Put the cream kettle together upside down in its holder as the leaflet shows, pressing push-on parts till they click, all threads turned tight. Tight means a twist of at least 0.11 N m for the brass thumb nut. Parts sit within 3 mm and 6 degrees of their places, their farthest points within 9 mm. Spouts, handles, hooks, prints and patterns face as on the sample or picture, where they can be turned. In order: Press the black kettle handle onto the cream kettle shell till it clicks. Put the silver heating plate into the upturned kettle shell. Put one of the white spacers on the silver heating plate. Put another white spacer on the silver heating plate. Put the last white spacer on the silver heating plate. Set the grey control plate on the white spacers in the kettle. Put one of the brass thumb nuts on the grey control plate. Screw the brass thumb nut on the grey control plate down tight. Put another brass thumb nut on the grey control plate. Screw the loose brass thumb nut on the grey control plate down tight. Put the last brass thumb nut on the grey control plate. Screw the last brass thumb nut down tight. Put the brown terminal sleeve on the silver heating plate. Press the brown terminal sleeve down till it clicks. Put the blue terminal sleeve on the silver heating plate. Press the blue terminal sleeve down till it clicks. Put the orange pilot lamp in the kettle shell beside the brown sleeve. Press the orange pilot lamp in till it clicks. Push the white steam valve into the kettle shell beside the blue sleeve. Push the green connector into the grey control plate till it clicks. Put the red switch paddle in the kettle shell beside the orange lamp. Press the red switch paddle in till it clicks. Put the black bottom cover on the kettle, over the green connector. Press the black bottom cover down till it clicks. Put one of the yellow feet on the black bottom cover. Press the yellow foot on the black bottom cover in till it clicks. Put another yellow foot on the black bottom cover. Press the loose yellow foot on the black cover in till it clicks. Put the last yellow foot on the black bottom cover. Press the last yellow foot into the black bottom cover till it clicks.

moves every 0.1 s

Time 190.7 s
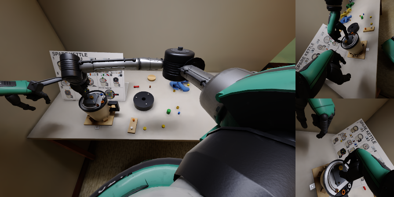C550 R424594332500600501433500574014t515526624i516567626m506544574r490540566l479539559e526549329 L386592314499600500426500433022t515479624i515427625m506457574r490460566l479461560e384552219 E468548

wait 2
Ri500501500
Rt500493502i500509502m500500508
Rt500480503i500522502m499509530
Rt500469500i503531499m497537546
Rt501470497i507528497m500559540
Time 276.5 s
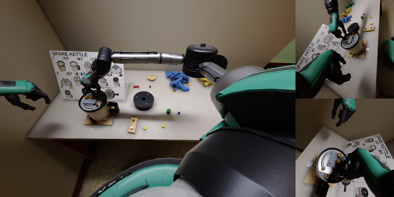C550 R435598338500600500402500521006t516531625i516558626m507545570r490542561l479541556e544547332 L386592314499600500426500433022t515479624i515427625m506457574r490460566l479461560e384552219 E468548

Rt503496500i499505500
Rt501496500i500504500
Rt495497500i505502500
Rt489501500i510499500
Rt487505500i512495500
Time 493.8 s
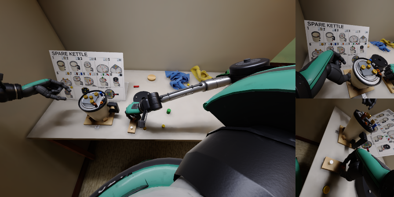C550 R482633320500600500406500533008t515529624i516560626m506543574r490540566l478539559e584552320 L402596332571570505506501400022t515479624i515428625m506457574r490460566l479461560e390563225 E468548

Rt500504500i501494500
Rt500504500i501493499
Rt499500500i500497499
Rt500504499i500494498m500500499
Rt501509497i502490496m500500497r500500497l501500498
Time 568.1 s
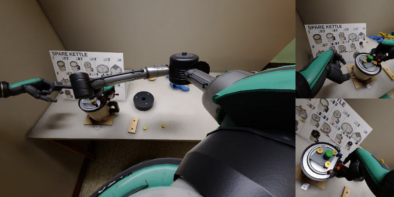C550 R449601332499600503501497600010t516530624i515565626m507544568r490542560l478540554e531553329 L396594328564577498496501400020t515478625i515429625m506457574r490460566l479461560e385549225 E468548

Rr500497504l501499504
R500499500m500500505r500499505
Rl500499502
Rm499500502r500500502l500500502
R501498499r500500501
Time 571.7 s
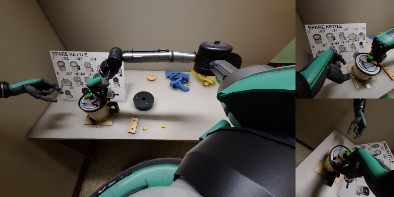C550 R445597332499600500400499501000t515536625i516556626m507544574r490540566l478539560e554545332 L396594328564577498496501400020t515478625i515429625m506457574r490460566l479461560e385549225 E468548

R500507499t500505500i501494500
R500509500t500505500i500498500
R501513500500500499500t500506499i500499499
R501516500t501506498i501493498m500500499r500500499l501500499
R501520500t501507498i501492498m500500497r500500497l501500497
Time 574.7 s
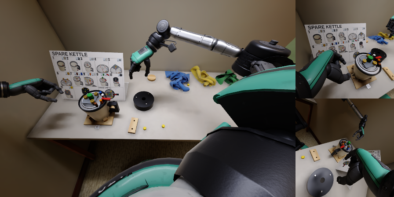C550 R492582356489599495412488455044t515506624i515587626m507544574r490540566l478539560e583540323 L396594328564577498496501400020t515477625i515429625m506457574r490460566l479461560e385549225 E468548

R544522522498487502500
R530538514499491501500
R516549507500495500500
R506553503500498500500
R503549501e493512502
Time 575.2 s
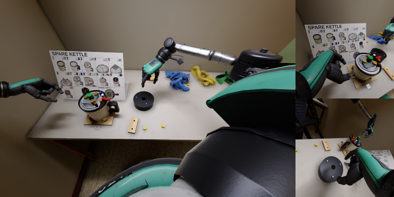C550 R503604361488599492418485445044t515506624i515587626m507544574r490540566l478539560e584546322 L396594328564577498496501400020t515478625i515429625m506457574r490460566l479461560e385549225 E468548

R502541500
R502533501
R501526500
R501519500
R501510500501499500500
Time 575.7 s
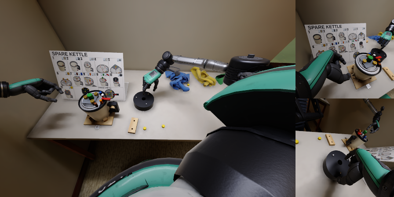C550 R504619362488599492417485445044t515506624i515587626m507544574r490540566l478539560e581550323 L396594328564577498496501400020t515477625i515429625m506457574r490460566l479461560e385549225 E468548

hold
R500499500500500500500
hold
R500501500
R500509500
R500518499500500499500
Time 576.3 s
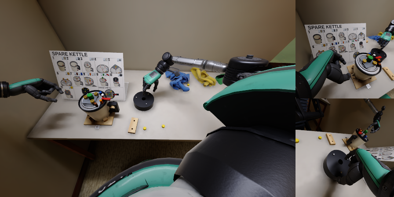C550 R504620362488599493418485445044t515506624i515587626m507544574r490540566l478539560e580551323 L396594328564577498496501400020t515478625i515429625m506457574r490460566l479461560e385549225 E468548

R500522499
R500519499
R501514500
R500508500
R500504500
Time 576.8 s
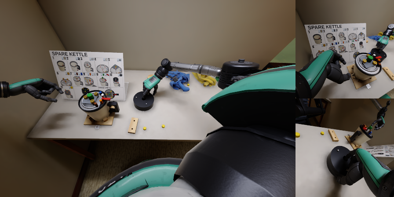C550 R504629362488599492418486445044t515506624i515587626m507544574r490540566l478539560e577555323 L396594328564577498496501400020t515478625i515429625m506457574r490460566l479461560e385549225 E468548

hold
hold
hold
Rt500506500i500496500
hold
Ri500496500
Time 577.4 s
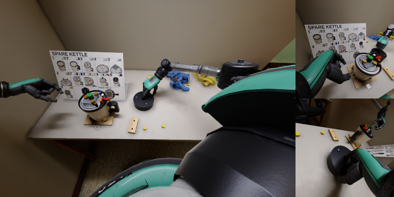C550 R504629362488599492418486445037t515512624i515583626m507544574r490540566l478539560e577555323 L396594328564577498496501400020t515478625i515429625m506457574r490460566l479461560e385549225 E468548

Rt500504500i500495500
Rt500503500i500495500
Rt500503500i500495500
Ri500497500
Rt501510499i501490499m500500498r500501498l500501498
Rt502518497i502482497m500500497r500500497l501500497
Rt502520497i502480497m500500497r500500497l501501497
Rt501521497i502479496m500500497r500500497l501501497
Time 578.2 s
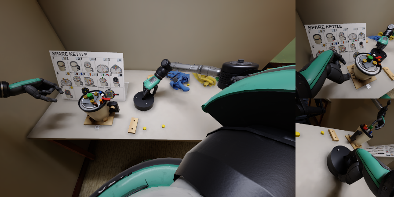C550 R504629362488599493418486445032t515515624i515579625m507544571r490540563l479540557e577555323 L396594328564577498496501400020t515478625i515429625m506457574r490460566l479461560e385549225 E468548

Rm500500497r500500497
Rm500500497r500500497l500500498
Rt501521496m500500497r500500497l500500498
hold
Rm500500497r500501498l500501498
hold
R499496499m500500497r499501498l500501498
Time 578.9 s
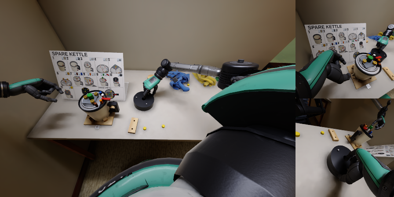C550 R504629362489599493418486445031t515515624i515579625m507544565r491541558l479541552e577555323 L396594328564577498496501400020t515478625i515429625m506457574r490460566l479461560e385549225 E468548

R498490498500501500500
R495482497500505500500
R490477494500509500500m500501499r500502499e512486498
R484472491500512500500
R480468488500516500500
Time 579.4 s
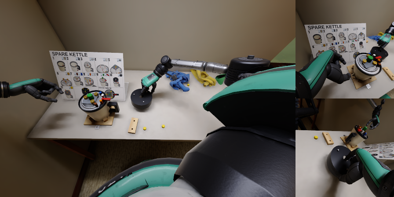C550 R500620359488599494412487454032t515515624i515579625m507545563r490542556l478542551e582550322 L396594328564577498496501400020t515477625i515429625m506457574r490460566l479461560e385549225 E468548

R478465487499518500500
R476464486499519501500
R475464487500520501500
R476464486500520501500
R476464486500519501500
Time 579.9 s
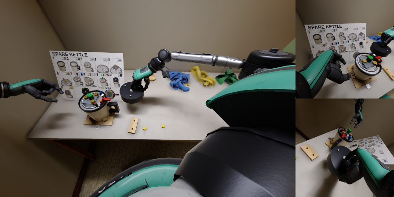C550 R488602353487599498402487486032t515515624i515579625m507545563r490543556l478542551e589543319 L396594328564577498496501400020t515478625i515429625m506457574r490460566l479461560e385549225 E468548

R475464486500519500500
R475465486499520500500
R475466486499520501500
R476471486500520500500
R475476486500520500500
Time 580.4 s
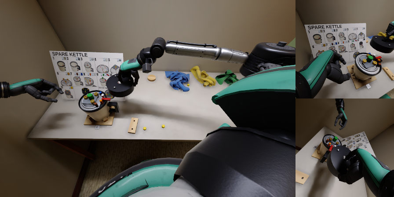C550 R475585345487599503403487520032t515515624i515579625m507545563r490543556l478542551e587540321 L396594328564577498496501400020t515478625i515429625m506457574r490460566l479461560e385549225 E468548

R475483486500520500500e481497513
R475489487500520500500
R475493487500520500500
R475495486500520501500
R475497486500520501500
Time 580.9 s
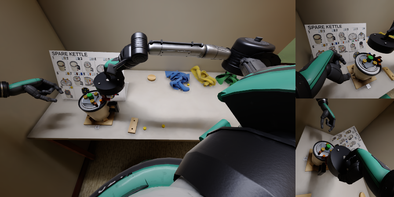C550 R463580338489599507416487553032t515515624i515579625m507545563r490543556l478542551e574540328 L396594328564577498496501400020t515477625i515429625m506457574r490460566l479461560e385549225 E468548

R475499486500519501500
R475500486500519500500
R475500486500520500500
R475501486500520500500e449502506
R475502486501520500500
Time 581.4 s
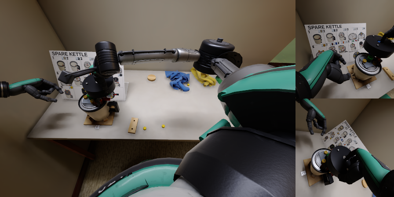C550 R450580331491599510439487578032t515515624i515579625m507545563r490543556l478542551e551543333 L396594328564577498496501400020t515478625i515429625m506457574r490460566l479461560e385549225 E468548

R476503486501519500500t503521496
R476506486500519499500
R477508487500518499500
R479508488501516500500
R483508490501513500500
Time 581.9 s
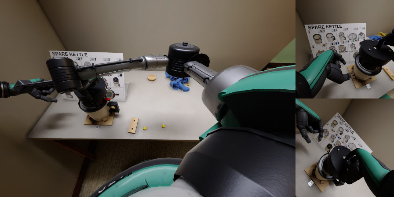C550 R438583325496599513468486594032t516515624i515579625m507545563r490543556l478542551e527546330 L396594328564577498496501400020t515478625i515429625m506457574r490460566l479461560e385549225 E468548

R487507492500511500500
R491505494500508500500
R494503496500505500500
R496502498501503500500t500521496
hold
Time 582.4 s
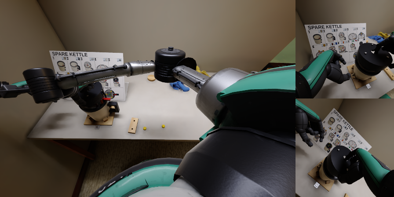C550 R433586322497599514481486597032t516515624i515579625m507545563r490543556l478542551e517548326 L396594328564577498496501400020t515477625i515429625m506457574r490460566l479461560e385549225 E468548

hold
hold
R500500501497500500500e502497502
R501501504491500500500
R501502505490500500500
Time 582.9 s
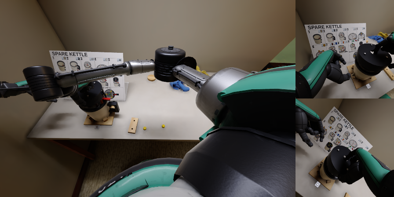C550 R433586323498600509481491598032t515515624i515579625m507545563r490543556l478542551e518548327 L396594328564577498496501400020t515477625i515429625m506457574r490460566l479461560e385549225 E468548

R501503503
R501505500
R500505499
R500505499
R500505500
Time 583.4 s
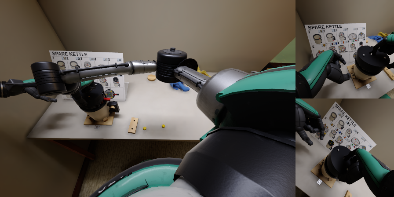C550 R433588323498600504481496598032t515515624i515579625m507545563r490543556l478542551e519549327 L396594328564577498496501400020t515477625i515429625m506457574r490460566l479461560e385549225 E468548

R500505500
R500505500
R500505500
R501505500
R501504500
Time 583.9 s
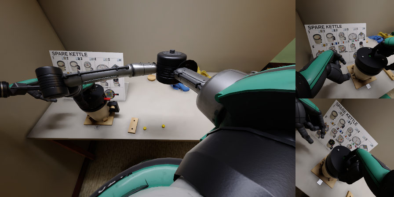C550 R433591323497600504481496598032t515515624i515579625m507545563r490543556l478542551e520551327 L396594328564577498496501400020t515477625i515429625m506457574r490460566l479461560e385549225 E468548

R500499500
R500499500
hold
hold
hold
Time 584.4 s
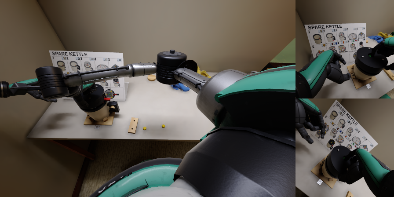C550 R433591323498600504481496598032t515515624i516579625m507545563r490543556l478542551e520551327 L396594328564577498496501400020t515478625i515429625m506457574r490460566l479461560e385549225 E468548

hold
Rt501518497i501482497
Rt500507499i500492499
Rt500499500i500501500
R501499499t500499500
Rt500499500i500502500
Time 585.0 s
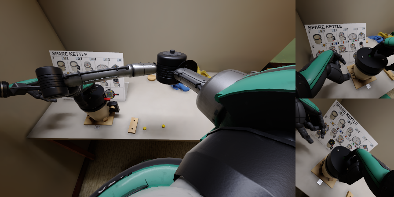C550 R433591323498600504481496598035t515513624i515580625m507545563r490543556l478542551e520551326 L396594328564577498496501400020t515477625i515429625m506457574r490460566l479461560e385549225 E468548

Rt500498500i500502500
Rt500497500i500504500
Rt500496500i500502500m500499502r500499502l500499501
Rt500498500i500501500m500499506r500499504l500499503
R500500500m500498507l500499503
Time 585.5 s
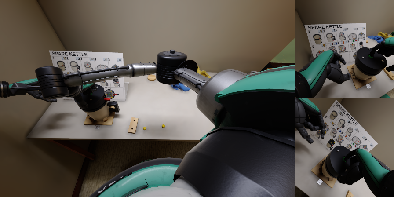C550 R433591323498600504481496598040t515509624i515584625m507544565r490542558l478541552e520551327 L396594328564577498496501400020t515478625i515429625m506457574r490460566l479461560e385549225 E468548

Rm500499507r500499506l501499506
Rm500500505
R500499500m500501504r500499505l501499504
R500496500r500500502l500500502
R500492500r500500502l500500501
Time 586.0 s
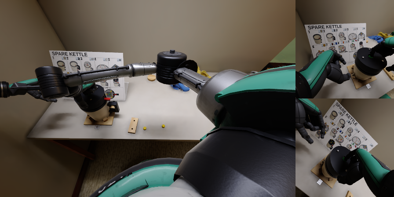C550 R433591323498600504481496598040t515509624i515584625m507544574r490540565l479539559e520551327 L396594328564577498496501400020t515478625i515429625m506457574r490460566l479461560e385549225 E468548

R500490500499500499500
R500489500
R498493508499500499500
R497497518498500499500
R496502523
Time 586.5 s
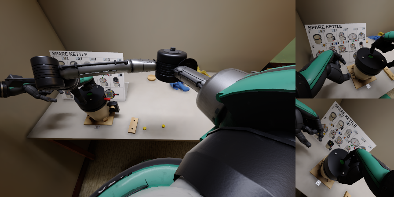C550 R432587326499600502481498598040t515509624i515584625m507544574r490541566l479539559e519549327 L396594328564577498496501400020t515478625i515429625m506457574r490460566l479461560e385549225 E468548

R497505520498501500500
R498505512
hold
R500500500500500500500
hold
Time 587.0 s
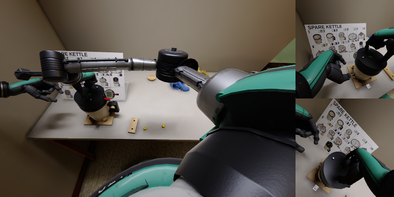C550 R431588332500600500482500598040t515509624i515584625m507544574r490541566l479539559e520549327 L396594328564577498496501400020t515478625i515429625m506457574r490460566l479461560e385549225 E468548

R500500500
R500502502498500500500
R500504503497500501500
R501505503497500501500
R501506501
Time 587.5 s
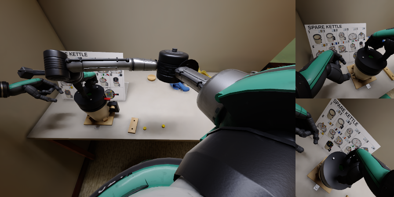C550 R431590333499600496482503598040t515509624i515584625m507544574r490541566l479539559e521550327 L396594328564577498496501400020t515478625i515429625m506457574r490460566l479461560e385549225 E468548

R500505500
R501506499
R501507499t500501500
R501507500i500501500
R501508499
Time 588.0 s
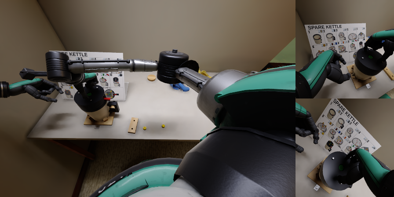C550 R431591333498600497482502598039t515510624i515583625m507544574r490541566l479539559e521551327 L396594328564577498496501400020t515477625i515429625m506457574r490460566l479461560e385549225 E468548

R501509499
hold
R501508500498501499500
R501506500i500500501
R501502500
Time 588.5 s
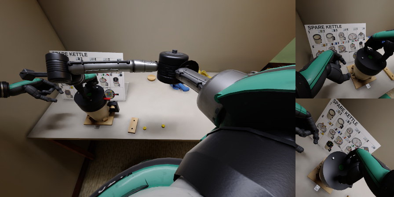C550 R431591333497600498482502598039t515510624i515584625m507544574r490541566l479539559e521551327 L396594328564577498496501400020t515477625i515429625m506457574r490460566l479461560e385549225 E468548

R501499500t500499500e500496501
R501496501
R501496500500500499500
R500496499501499499500
R499497498502499499500
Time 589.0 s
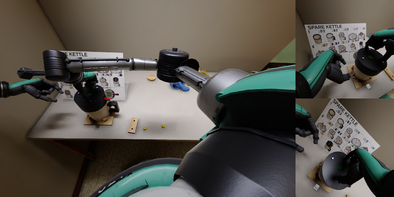C550 R432589332499600497482502598040t515509624i515584626m507544574r490541566l479539559e520549327 L396594328564577498496501400020t515477625i515429625m506457574r490460566l479461560e385549225 E468548

R499497499503500499500
hold
hold
hold
R499503499
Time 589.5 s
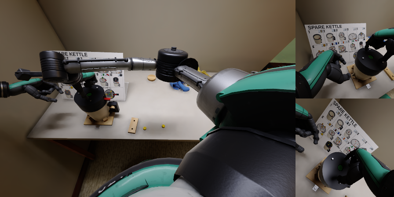C550 R431589332500600500482500598040t515509624i515584626m507544574r490541566l479539559e520549327 L396594328564577498496501400020t515478625i515429625m506457574r490460566l479461560e385549225 E468548

R499506499
R500508499
R500508500
R501510500
R501514500t501503500i501499499
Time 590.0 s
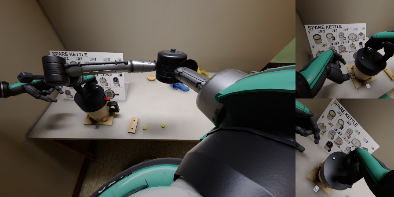C550 R431591332499600501482499598040t515509624i515584626m507544574r490541566l479539559e519550327 L395594328564577498496501400020t515477625i515429625m506457574r490460566l479461560e385549225 E468548

R501517500t501513499i501489499m500500498r500500498l500500499
R501519500t502522498i502480498m500500497r500500497l501500497
R501520500t502520499i502481499m500500497
R501519501t502514499i502486499m500500497r500500497l501501497
R501514502t501510500i501492500m500500497r500500497
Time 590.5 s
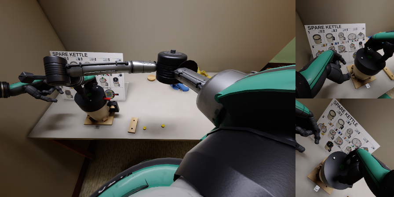C550 R430591333498600501482499598037t514510624i515580625m507544570r490541562l479540556e519551328 L395594328564577498496501400020t515477625i515429625m506457574r490460566l479461560e384549226 E468548

R501509502t501507500i501495500m500500497l500500498
R501503501t501505500i501497500m500500497r500500497l500500498
R501498500t501503500i501499500m500500497r500501498
R501493500t501500500i500501500m500500499
R500490499t500497500i500503500m500499507r500500506l500499506e500493502
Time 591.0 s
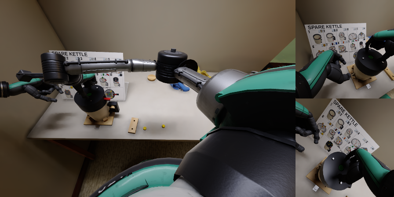C550 R431589332500600500482500598032t516514624i515579625m507544566r490541559l479540554e520550327 L396594328564577498496501400020t515478625i515429625m506457574r490460566l479461560e385549225 E468548

R500493499t499495500i499505500
Rm500500506
Rt500497500r500500502
hold
R501499500500499500500t500504500i500496500
R504495498500497500500t500506500i500494500
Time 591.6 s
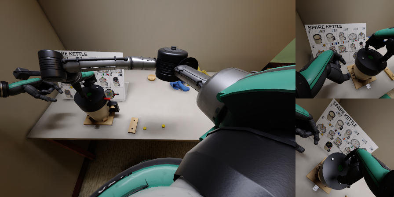C550 R431588332500600500481500598038t515510624i515583625m507543574r490541566l479539560e520548327 L396593328564577498496501400020t515478625i515429625m506457574r490460566l479461560e385549225 E468548

R508490497500495500500
R515490495500491500500t500504500i500495500
R521493494500487500500t500503500
R526496492500484500500t501513498i502486498m500500499r500500499l500500499
R529497490499482500500t500501500i500499500m500500501r500500501l501500500
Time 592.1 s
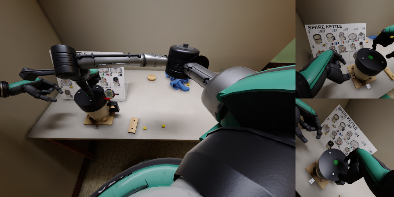C550 R440584329500600501464499593024t515519624i515573625m507543574r490541565l479539559e531547331 L396593328564577498496501400020t515477625i515429625m506457574r490460566l479461560e385549225 E468548

R530498490499481500500t501510499i501491499m499500500r499500500
R531499490500481500500t499495501i499506501r500500501l500500501e545495504
R531499490500481500500t500496501e545495501
R531499490499481500500e545496498
R531500490499482500500m500500501
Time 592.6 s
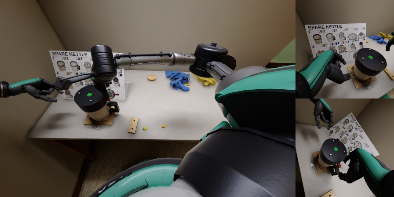C550 R455584324499600500435499576025t515519624i515574625m506543574r490540566l479539560e553546332 L396594328564577498496501400020t515478625i515429625m506457574r490460566l479461560e385549225 E468548

R531501490500482500500i500501500
R531504490500481500500
R531509489499481500500
R531516489499481500500
R531524490500481500500
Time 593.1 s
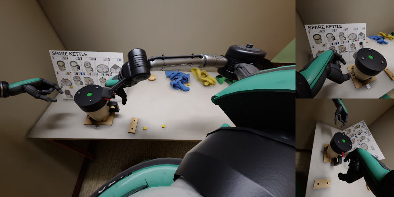C550 R471587319499600500413499550026t515518625i515575625m506543575r491540566l479539560e577544326 L396594328564577498496501400020t515477625i515429625m506457574r490460566l479461560e385549225 E468548

R531534490500482500500
R530542490500482500500
R529545490500482500500
R529545490499482500500
R528542491499483500500
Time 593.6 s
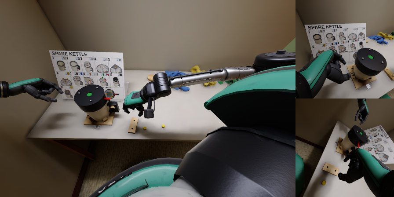C550 R487608314499600500402499519026t515518625i515575625m506543575r491540566l479539560e594543315 L396594328564577498496501400020t515478625i515429625m506457574r490460566l479461560e385549225 E468548

R525539492500485500500
R521533493500487500500
R517527494500489500500
R513520496500492500500
R510515497500494500500
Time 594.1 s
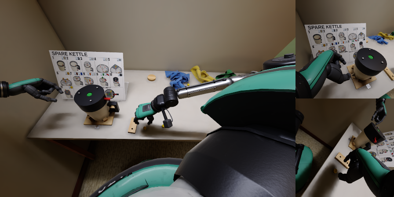C550 R497624311499600500400499498026t515518625i515575625m506543575r491540566l479539560e599543310 L396594328564577498496501400020t515478625i515429625m506457574r490460566l479461560e385549225 E468548

R506508498
hold
hold
hold
hold
R499509500t500504500i500498500
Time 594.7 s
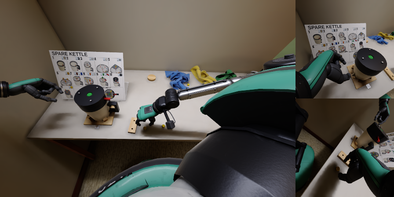C550 R498627310499600500400499495026t515518625i515575625m506543575r491540566l479539560e599543310 L396594328564577498496501400020t515478625i515429625m506457574r490460566l479461560e385549225 E468548

R499519499501500499500t500506500i500496500
R500522499t500506500i500496500
R500519500t500505500i500496500
R500514500t500505500i500496500
R500509499t500505500i500496500
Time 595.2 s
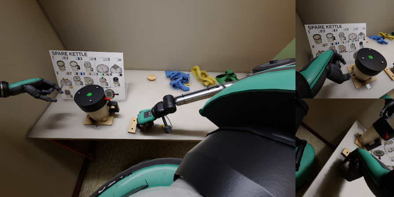C550 R498636310500600500400500495015t515527625i516570625m506543575r491540566l479539560e596547312 L396594328564577498496501400020t515477625i515429625m506457574r490460566l479461560e385549225 E468548

Rt500505500i500495500
R500501500t500505500i500495500
Rt500505500i500495500
Rt500505500i500495500
Rt500505500i500495500
